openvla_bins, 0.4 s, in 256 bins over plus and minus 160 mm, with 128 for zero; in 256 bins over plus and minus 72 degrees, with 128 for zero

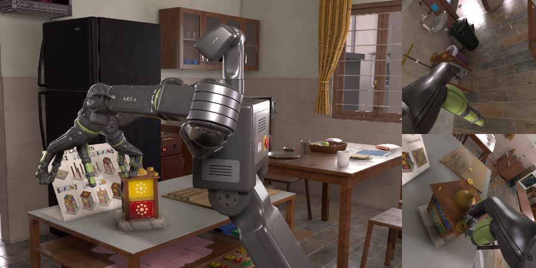R -268 150 1714, 0 99 14, 67 -11 74, 6, tips 11 36 123, 24 59 125, 6 56 124, -10 43 57, -22 41 52. L -310 110 1097, -1 99 13, 95 5 -31, 96, tips 15 12 123, 21 -106 124, 4 -106 125, -13 -107 122, -28 -104 102. Base. Camera 574, 1 -99 -12

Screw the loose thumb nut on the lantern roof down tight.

126 128 131 128 91 124 78 128 115 130 128 139 130 128 139 130 128 126 135 129 126 133 128 128 128 128 128 128 255 128 128 128 128 128 128 128 128 128 128 128 128 128 128 128 128 128 128
